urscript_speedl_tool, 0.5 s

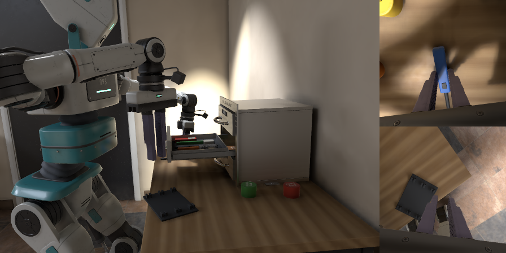R -94 208 689, 1 100 0, -67 0 -74, 22. L -42 392 1290, -13 99 -2, 18 0 -98, 23. Base. Camera 417, -1 20 98, 100 4 0

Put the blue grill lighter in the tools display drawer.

speedl(in_tool([0.000, 0.000, 0.000, 0.00, 0.00, 0.00]), a=5) # right
rq_move(211) # right
speedl(in_tool([0.006, -0.023, -0.110, -0.10, -0.08, -0.39]), a=5) # left
rq_move(227) # left
set_base([0.000, 0.000, 0.000])
